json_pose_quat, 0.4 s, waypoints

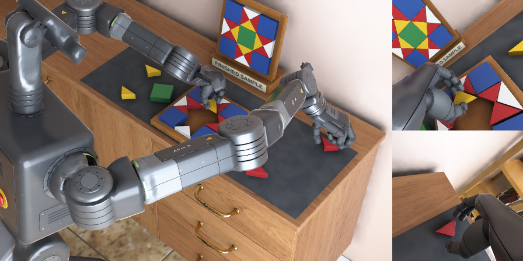R 742 -259 33, 0 0 -100, 67 -74 0, 45, tips 15 16 124, 24 77 125, 6 77 125, -10 40 66, -22 39 60. L 582 37 54, 0 0 -100, -98 -19 0, 19, tips 15 -29 124, 23 -64 125, 6 -64 125, -10 -42 59, -22 -41 54. Camera -265 -959 1292, 43 54 -72, 78 -63 0
{"right": {"position": [0.742, -0.259, 0.033], "rotation": [0.002, -0.934, -0.358, 0.001], "gripper": 0.045, "thumb": [0.015, 0.016, 0.124], "index": [0.024, 0.077, 0.125], "middle": [0.006, 0.077, 0.125], "ring": [-0.010, 0.040, 0.066], "little": [-0.022, 0.039, 0.060]}, "left": {"position": [0.582, 0.037, 0.054], "rotation": [0.001, 0.770, -0.638, 0.000], "gripper": 0.019, "thumb": [0.015, -0.029, 0.124], "index": [0.023, -0.064, 0.125], "middle": [0.006, -0.064, 0.125], "ring": [-0.010, -0.042, 0.059], "little": [-0.022, -0.041, 0.054]}}

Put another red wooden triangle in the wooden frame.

{"right": {"position": [0.741, -0.259, 0.021], "rotation": [0.002, -0.933, -0.359, 0.001], "gripper": 0.018, "thumb": [0.015, 0.032, 0.124], "index": [0.024, 0.065, 0.125], "middle": [0.006, 0.065, 0.125], "little": [-0.021, 0.039, 0.060]}, "left": {"position": [0.588, 0.039, 0.044], "gripper": 0.004, "thumb": [0.015, -0.034, 0.123], "index": [0.023, -0.063, 0.125], "middle": [0.006, -0.061, 0.124], "ring": [-0.010, -0.041, 0.060], "little": [-0.021, -0.041, 0.053]}}
